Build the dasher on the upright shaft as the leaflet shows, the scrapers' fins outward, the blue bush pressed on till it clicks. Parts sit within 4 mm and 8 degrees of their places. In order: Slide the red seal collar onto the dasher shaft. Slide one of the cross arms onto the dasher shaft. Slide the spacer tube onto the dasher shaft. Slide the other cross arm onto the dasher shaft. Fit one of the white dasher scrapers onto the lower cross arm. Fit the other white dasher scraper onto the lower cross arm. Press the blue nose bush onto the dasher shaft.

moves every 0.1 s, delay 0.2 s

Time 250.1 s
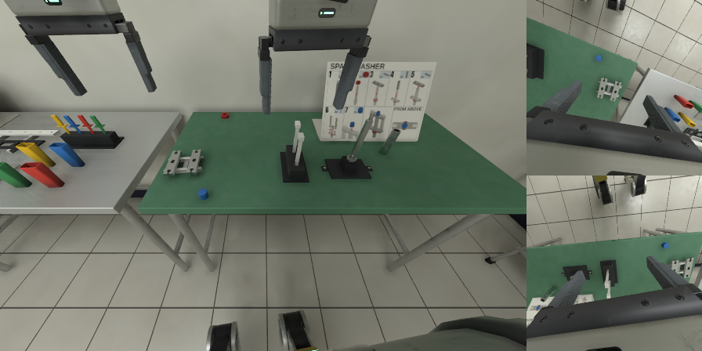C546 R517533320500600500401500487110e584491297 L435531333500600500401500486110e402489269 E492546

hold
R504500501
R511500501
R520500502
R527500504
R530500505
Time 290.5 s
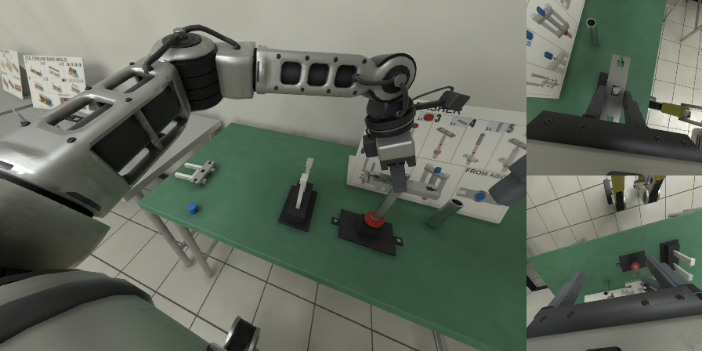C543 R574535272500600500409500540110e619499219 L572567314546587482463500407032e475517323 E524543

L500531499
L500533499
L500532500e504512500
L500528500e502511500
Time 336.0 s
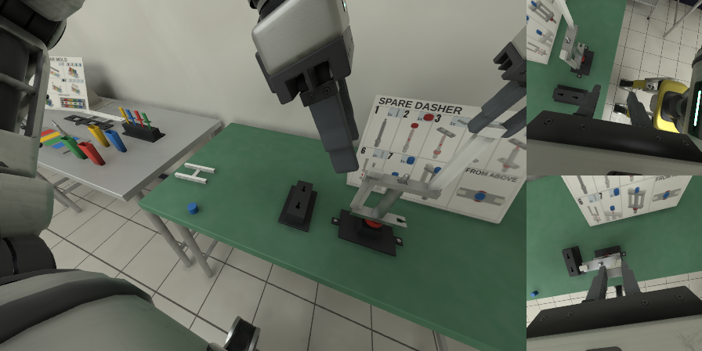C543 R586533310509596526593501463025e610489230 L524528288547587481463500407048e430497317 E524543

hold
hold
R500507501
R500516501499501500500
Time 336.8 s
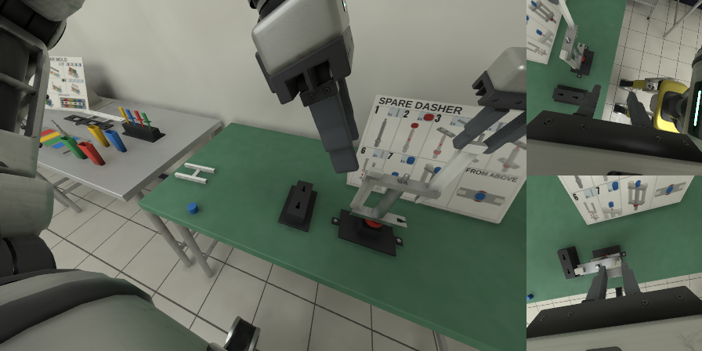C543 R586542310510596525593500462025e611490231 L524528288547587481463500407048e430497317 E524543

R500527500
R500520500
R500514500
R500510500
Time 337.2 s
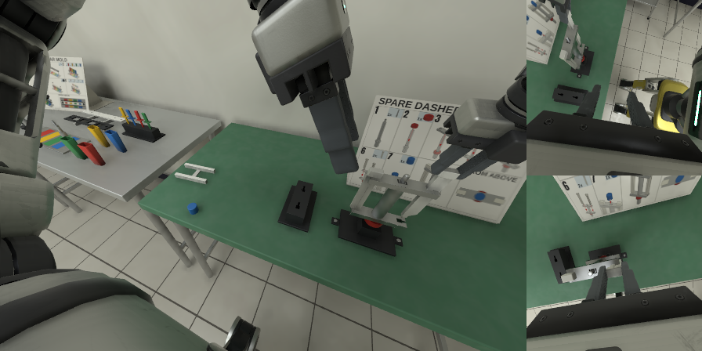C543 R586557310510596525593500462025e613495233 L524528288547587481463500407048e430497317 E524543

R500509499
R500509500
R500509500
R499509500
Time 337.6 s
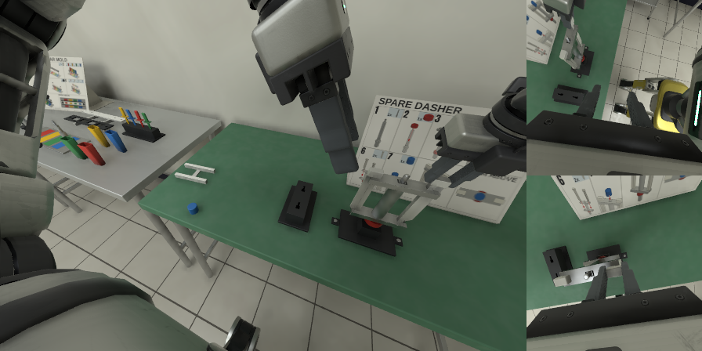C543 R586561310510596525593500462025e614497234 L524528288547587481463500407048e430497317 E524543

R499506500
hold
hold
R500501500500500501517
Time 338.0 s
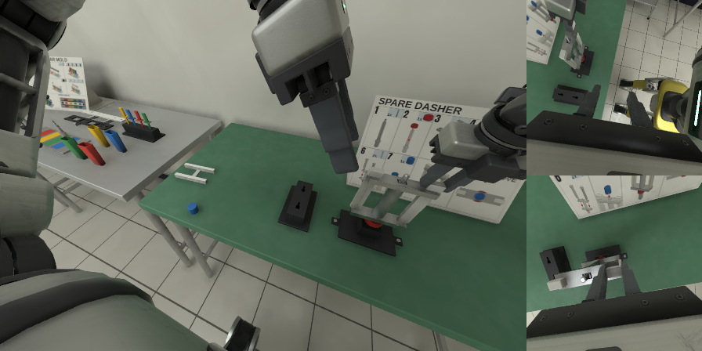C543 R586563310510596525593500462025e614497234 L524528288547587481463500407048e430497317 E524543

hold
hold
hold
R500495500 L497503502500501500506
R500489500 L492508505
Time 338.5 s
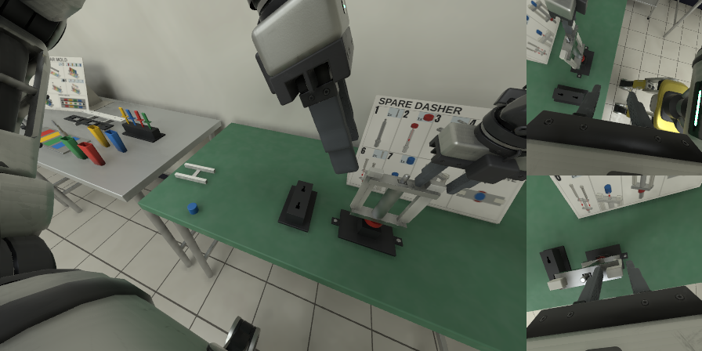C543 R586564310509596525593501462042e614498234 L524528288547587481463500407048e430497317 E524543

R500483500 L485513508
R501479500 L480518511500500499500
R504480499 L474524515
R509487496e501496491 L469528518499500499500
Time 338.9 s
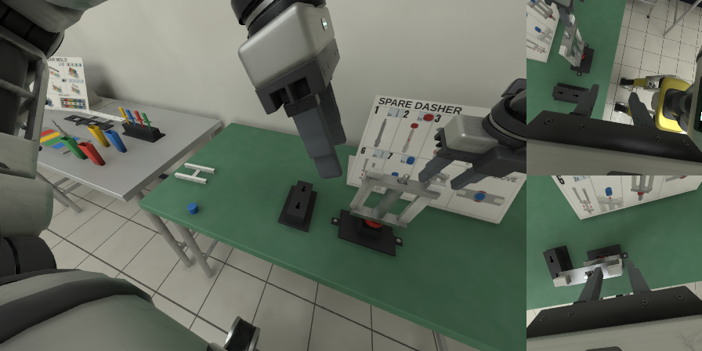C543 R586559310509596525593501462042e614496233 L520531290546586481462500407054e426500317 E524543

R517494493e504500487 L467531519499500498500
R523499490e508505483 L467532519499500498500
R527502488 L467531519499500498500
R528505488 L466531518499500498500
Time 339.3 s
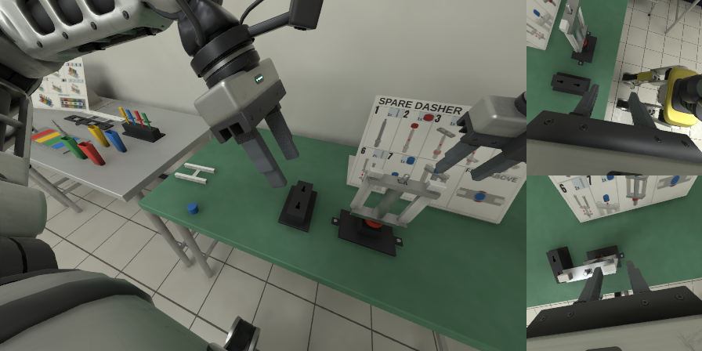C543 R590553308509596525593501462042e615495229 L508543298549585480462500407054e411512314 E524543

R524506489 L466531519
R518505492 L466532519499500498500
R511503495 L466532519499500498500
L466531519500500498500
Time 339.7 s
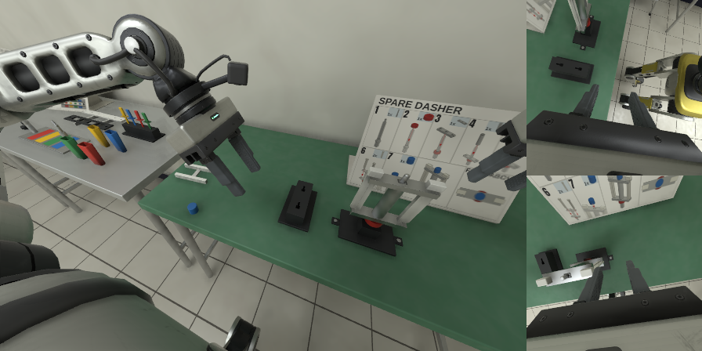C543 R602555303509596525593501462042e620500220 L491558307552583478462500407054e392527299 E524543

L466531520499500498500
L466531520499500498500
L466532519499500498500
L466532519500500498500
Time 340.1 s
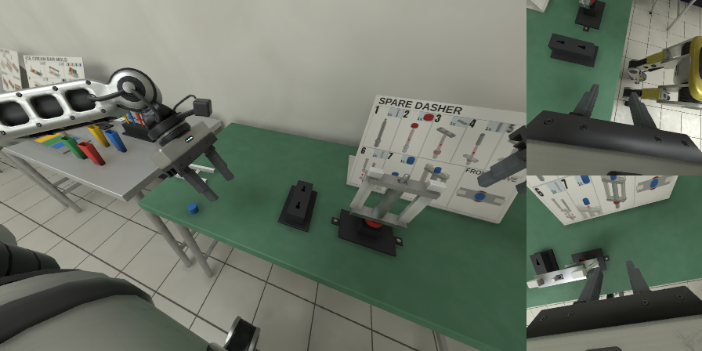C543 R604555302509596525593501462042e620501219 L478571314555580477462500407054e386531290 E524543

L466531519500500498500
L467530519
L470528517499500499500
L474524514
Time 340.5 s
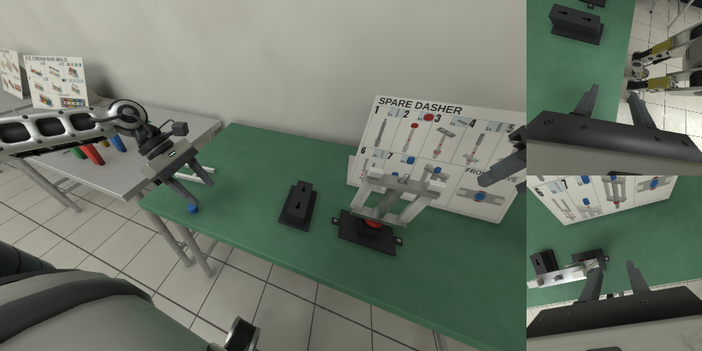C543 R604555302509596525593501462042e620501219 L461586324558578476462500407054e382532283 E524543

L480519511
L486514509
L491509506500500500500
hold
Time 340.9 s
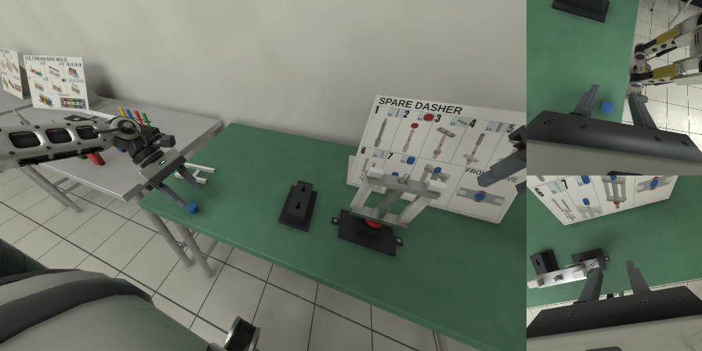C543 R604555302509596525593501462042e620501219 L451596330559577475462499407054e383532284 E524543

hold
hold
hold
hold
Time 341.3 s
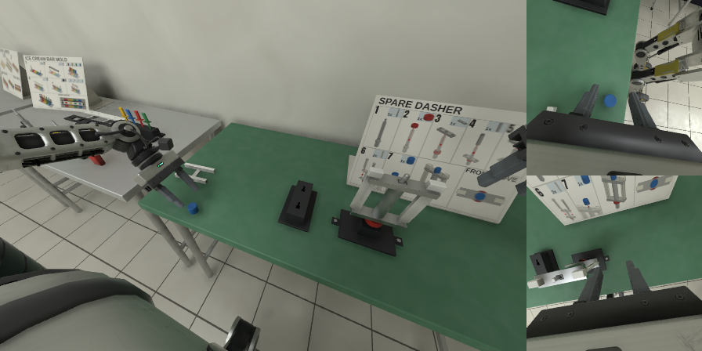C543 R604555302509596525593501462042e620501219 L449597331559577475462499408054e383532285 E524543

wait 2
L499505500
L499512501
L500517501
L500520501501500499500
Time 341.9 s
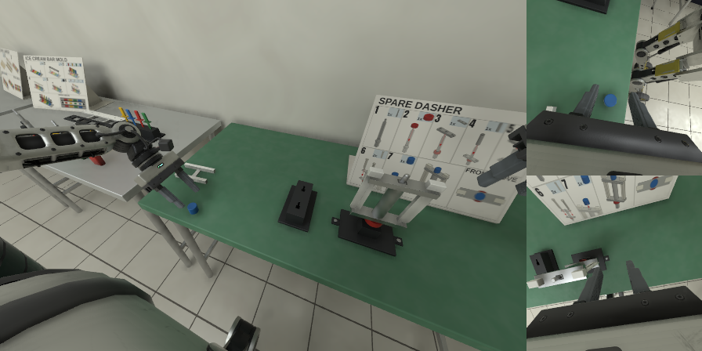C543 R604555302509596525593501462042e620501220 L449599331559577476462500407054e383532285 E524543

L500520501501499499500
L499519500
L500515500
L500511500
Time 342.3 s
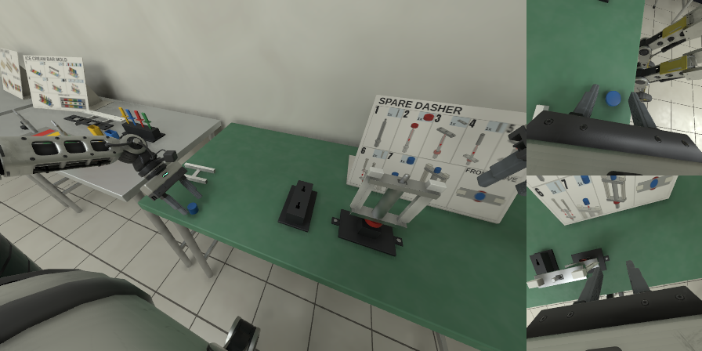C543 R604555302509596525593501462042e620501219 L449608331560576476463500407054e385534288 E524543

L500506500
hold
hold
L500500500500500500460
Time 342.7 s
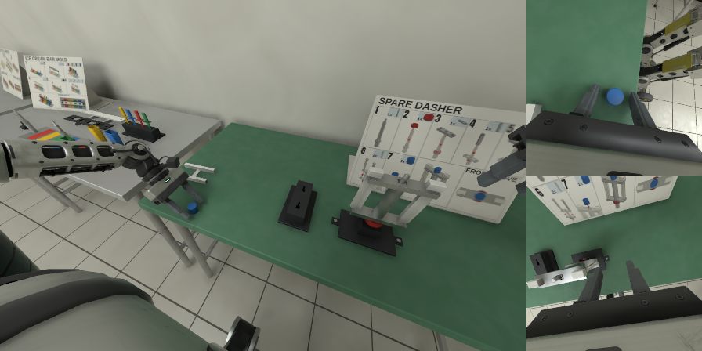C543 R604555302509596525593501462042e620501219 L449611331560576476463501407054e385534289 E524543

L500499500500500500460
L500500500500500500460
L500500500500500500490
L500498500500500500490
L500491500500500500490
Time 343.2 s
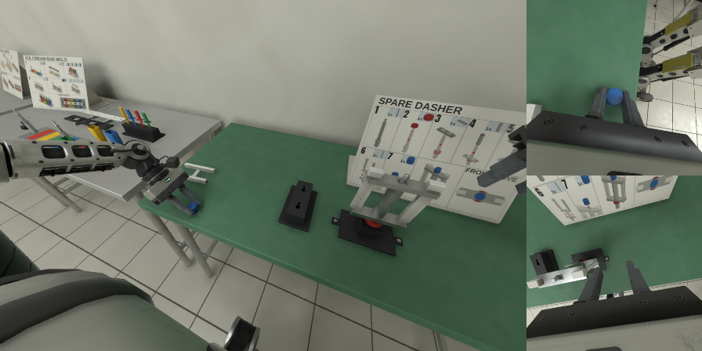C543 R604555302509596525593501462042e620501219 L449611331560576476463501407027e385534289 E524543

L501483500
L505476499
L512472499
L523469497
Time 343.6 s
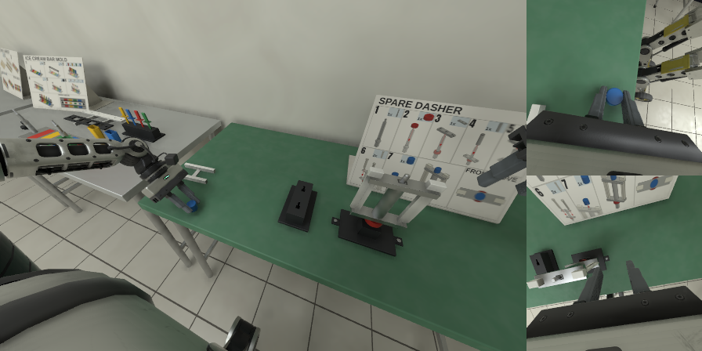C543 R604555302509596525593501462042e620501219 L449607331560576477463501407027e385533288 E524543

L534468495
L541469495
L543470494
L545470494
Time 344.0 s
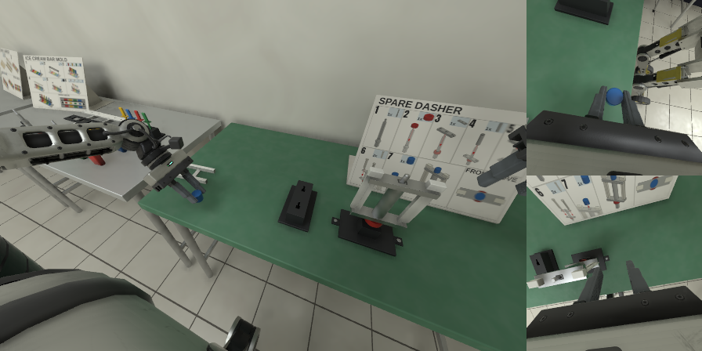C543 R604555302509596525593501462042e620501219 L459594330560577477463501407027e384532287 E524543

L545471494
L546472494
Re500500500 L546472494e521492528
L546472494
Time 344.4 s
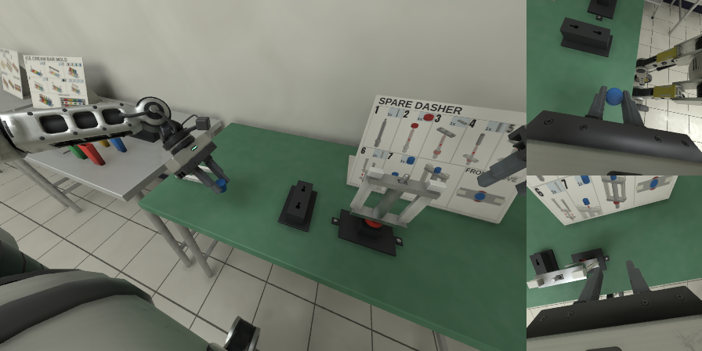C543 R604555302509596525593501462042e620501219 L480580327560577476463500407027e391532298 E524543

R501500500 L546473494
L547475494
L547475494
L548477494
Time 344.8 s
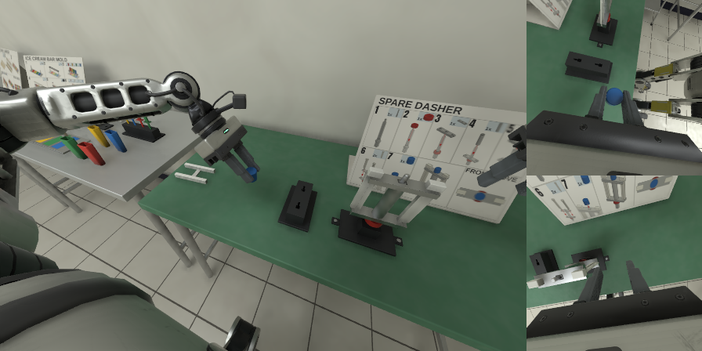C543 R604555302509596525593501462042e620501219 L498569324560577476463500407027e400529308 E524543

L549478494e540484523
L550480494e543481520
L550482493
L551486493
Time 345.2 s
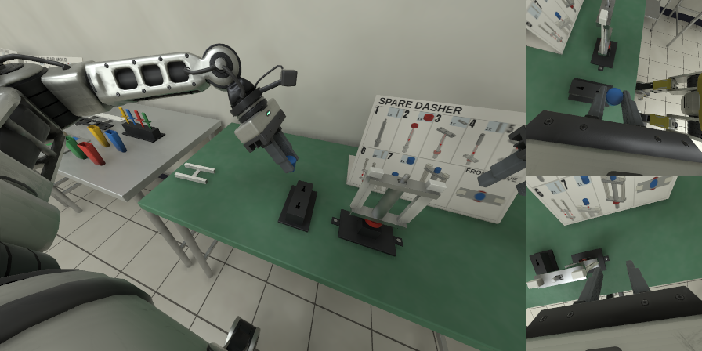C543 R604555302509596525592501462042e620501219 L519559322560577476463500407027e417523319 E524543

L552489493
L552493493
L551497493
L545503494
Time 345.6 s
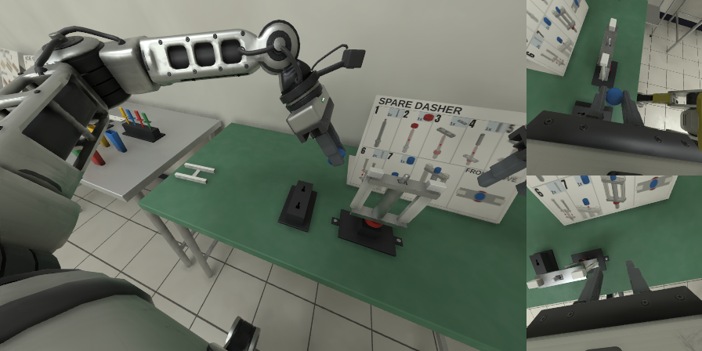C543 R604556302509596525592501462042e620501219 L545552318559577476463500407027e443516326 E524543

L537507496
L527507497e526500498
L518506498e517500498
L509504500500501500500e509501499
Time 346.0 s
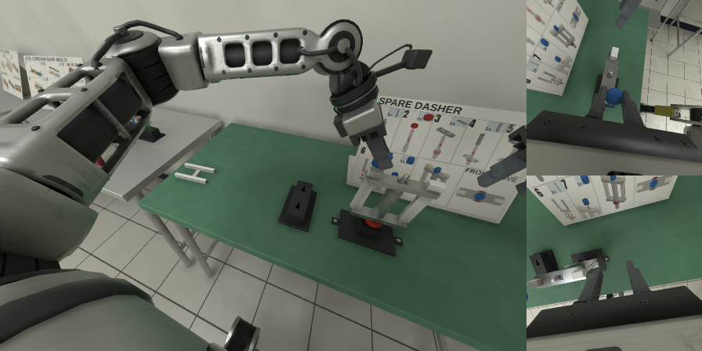C543 R604556302509596525592501462042e620501219 L563554316560577476463500407027e460516326 E524543

hold
hold
hold
hold
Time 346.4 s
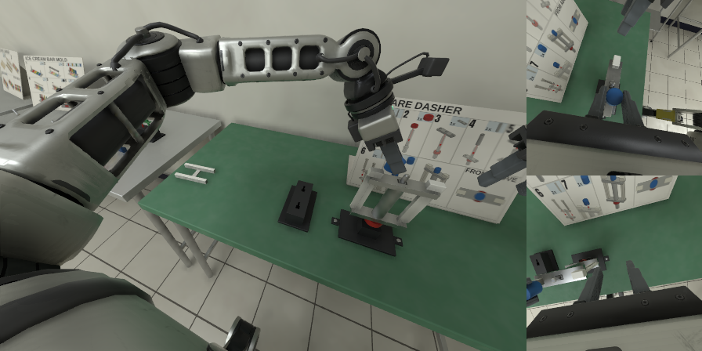C543 R604556302509596525593501462042e620501219 L567555315559577476462500408027e462516326 E524543

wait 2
L505500498
L510500497
L514501496500500499500
L515501496
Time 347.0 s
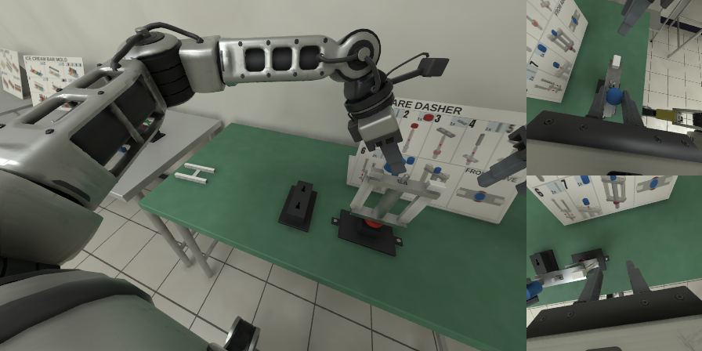C543 R604556302509596525593501462042e620501219 L568555315559577476462500408027e463516326 E524543

L513501497
L510501498
L506504499
L502506499
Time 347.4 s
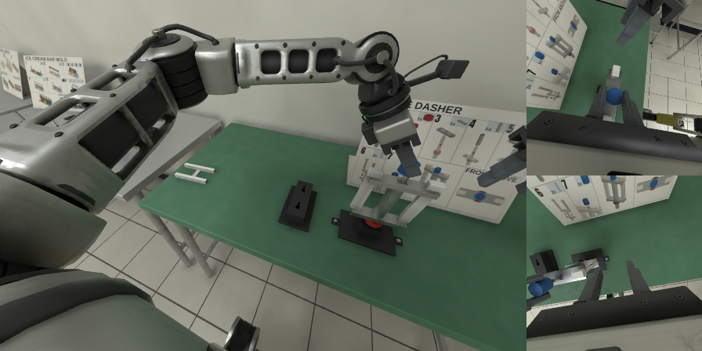C543 R604556302509596525592501462042e620501219 L573555314560576476462500408027e469517325 E524543

L500508500
L499508500
L499509500
L500508500
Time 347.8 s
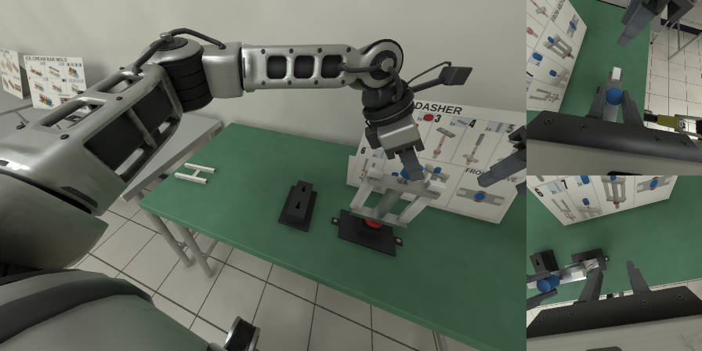C543 R604556302509596525593501462042e620501219 L575558313560576476462501407027e470518325 E524543

L500508500
L500507500
L500506500
L500507500
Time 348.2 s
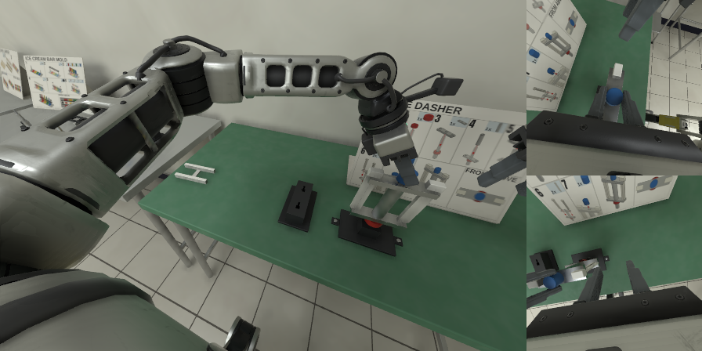C543 R604556302509596525593501462042e620501219 L575562313560576476462501408027e470520325 E524543

L500510500
L500512500
hold
hold
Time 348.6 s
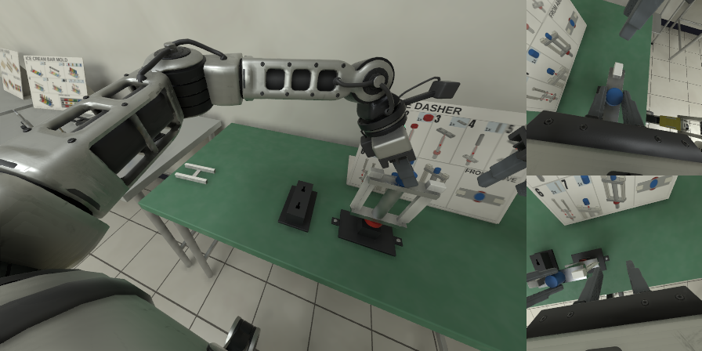C543 R604556302509596525593501462042e620501220 L575562313561575476462501407027e470521326 E524543

hold
L499513500
L499515500
hold
hold
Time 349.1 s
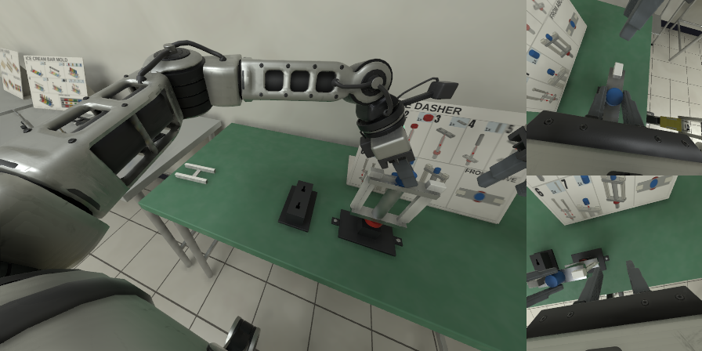C543 R604556302509596525593501462042e620501220 L575562314562575476462501407027e469521326 E524543

hold
L500509500
L500505500
L501501500
L501498500
L500497500
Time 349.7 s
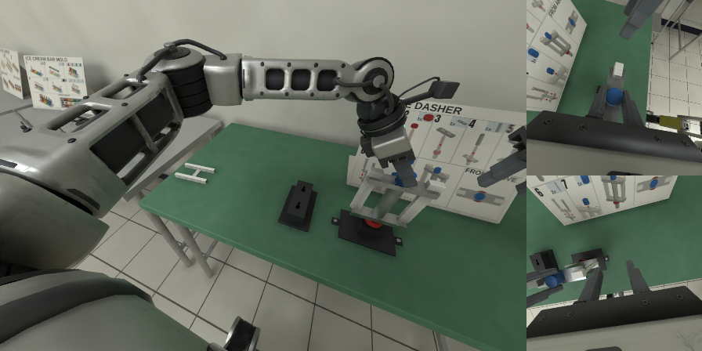C543 R604556302509596525592501462042e620501219 L575562313560576476462501407027e470520325 E524543

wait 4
L500500500
hold
hold
hold
L500500500
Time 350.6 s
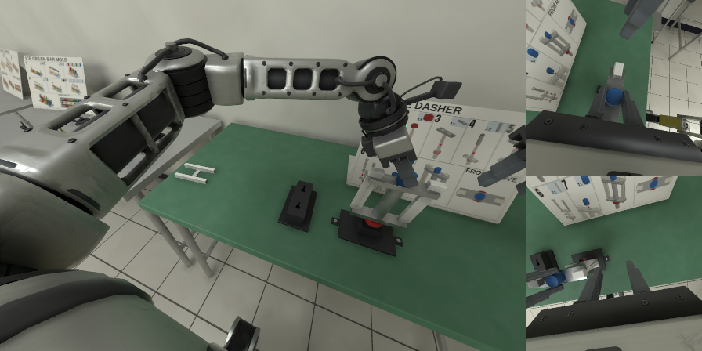C543 R604556302509596525593501462042e620501219 L575562313560576476462500408027e470520325 E524543

hold
hold
hold
L500500500500500500524
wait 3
L500498500
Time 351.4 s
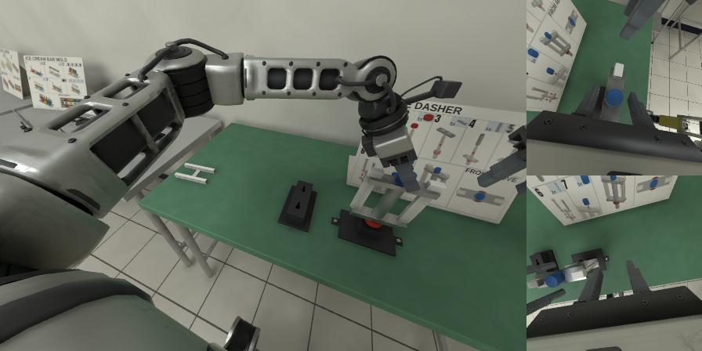C543 R604556302509596525593501462042e620501219 L575562313560576476462500407051e470520325 E524543

L499490500
L499482500
L498477500
L497475498
L491476495
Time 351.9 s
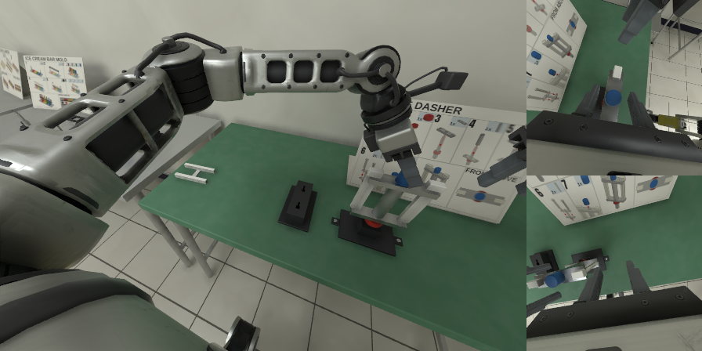C543 R604556302509596525593501462042e620501219 L575558313560576476462501407051e470518325 E524543

L484479492
L476480488
L471481485
L471484484
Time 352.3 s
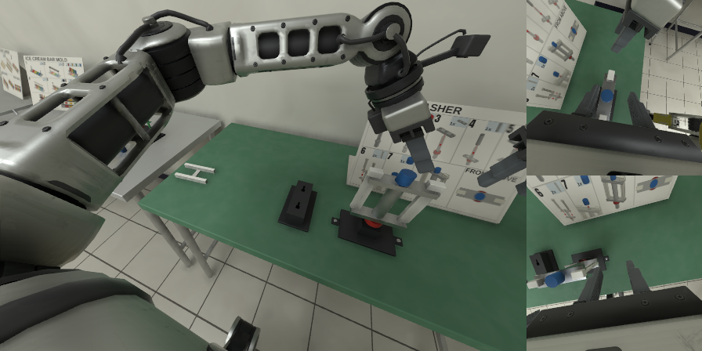C543 R604556302509596525593501462042e620501219 L571548311560576476462501407051e466513325 E524543

L474487486
L480491489
L486495493
L493498497
